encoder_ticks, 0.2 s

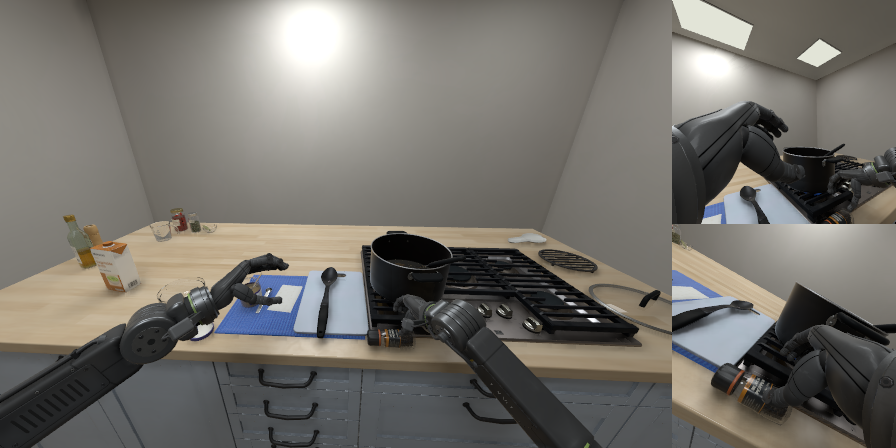R joints 40 33 -33 104 -151 65 -136, 620 -141 93, 28 29 -91, 96 0 29, 53, tips 13 6 104, 18 72 105, 3 72 105, -10 72 102, -23 74 92. L joints 37 64 -32 123 90 -9 26, 508 133 282, 29 -89 -34, -72 4 -70, 51, tips 12 -7 105, 18 -71 106, 3 -71 105, -10 -72 102, -23 -73 92. Torso joints 743. Camera 147 5 543, 93 5 -36, 5 -100 0
2504,2419,1671,3237,335,2793,498,53,13,6,104,18,72,105,3,72,105,-10,72,102,-23,74,92,2464,2781,1684,3451,3078,1949,2342,51,12,-7,105,18,-71,106,3,-71,105,-10,-72,102,-23,-73,92,743

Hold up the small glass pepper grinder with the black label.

2503,2420,1671,3238,335,2793,498,53,12,6,104,18,72,105,3,72,105,-10,72,102,-23,74,92,2465,2782,1682,3452,3068,1950,2352,52,12,-7,105,18,-71,106,3,-72,105,-10,-72,102,-23,-73,92,743
